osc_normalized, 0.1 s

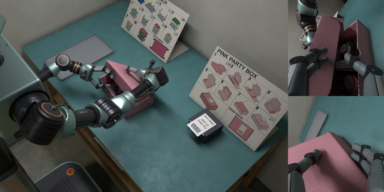R 622 40 99, 2 80 -60, 57 -51 -65, 69, tips 0 -44 145, 12 43 147, -12 42 147. L 478 58 135, 56 -77 -30, -53 -6 -84, 34, tips 0 27 146, 12 -26 147, -12 -22 145. Base. Camera -4 -785 1231, 40 47 -79, 77 -64 0

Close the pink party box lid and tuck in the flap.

[0.000, 0.000, 0.000, 0.000, 0.000, 0.000, 0.14, 0.000, 0.000, 0.000, 0.000, 0.000, 0.000, 0.000, 0.000, 0.000, 0.000, 0.000, 0.000, -0.001, 0.017, 0.003, 0.45, 0.000, 0.000, 0.000, 0.000, 0.000, 0.000, 0.000, 0.001, 0.006, 0.000, 0.000, 0.000]
